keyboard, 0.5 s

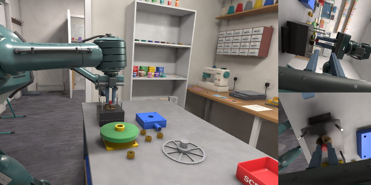R -119 221 758, 0 100 -1, 94 0 34, 15. L -160 196 870, 34 -1 -94, 1 -100 1, 30. Base. Camera 323, 1 22 97, 100 -6 0

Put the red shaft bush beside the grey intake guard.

R> d42 r35 s53 x2
